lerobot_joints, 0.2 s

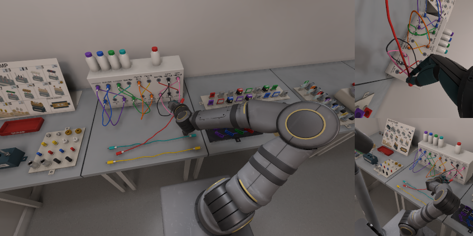R joints 72 38 90 139 38 -45 -131, 505 46 164, 68 -53 -50, 62 79 1, 0, tips 13 31 105, 13 46 106, 6 37 56. Torso joints 568. Base. Head -10 51. Camera 14 145 675, 62 -11 -78, -17 -98 0
{"j1.pos": 71.7, "j2.pos": 37.8, "j3.pos": 90.5, "j4.pos": 139.4, "j5.pos": 37.9, "j6.pos": -45.4, "j7.pos": -130.9, "grip.pos": 0, "thumb_x.pos": 12.7, "thumb_y.pos": 30.6, "thumb_z.pos": 105.3, "index_x.pos": 13.5, "index_y.pos": 45.8, "index_z.pos": 106.2, "middle_x.pos": 5.7, "middle_y.pos": 37.4, "middle_z.pos": 56.5, "t1.pos": 568.4, "forward.pos": 0.0, "left.pos": 0.0, "turn_left.pos": 0.0, "pan.pos": -10.0, "tilt.pos": 50.9}

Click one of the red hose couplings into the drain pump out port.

{"j1.pos": 71.3, "j2.pos": 41.3, "j3.pos": 82.9, "j4.pos": 130.7, "j5.pos": 31.1, "j6.pos": -28.0, "j7.pos": -139.0, "grip.pos": 0, "thumb_x.pos": 12.8, "thumb_y.pos": 38.1, "thumb_z.pos": 103.3, "index_x.pos": 14.5, "index_y.pos": 37.5, "index_z.pos": 104.1, "middle_x.pos": 5.8, "middle_y.pos": 36.9, "middle_z.pos": 55.7, "t1.pos": 568.1, "forward.pos": 0.0, "left.pos": 0.0, "turn_left.pos": 0.0, "pan.pos": -10.0, "tilt.pos": 50.9}
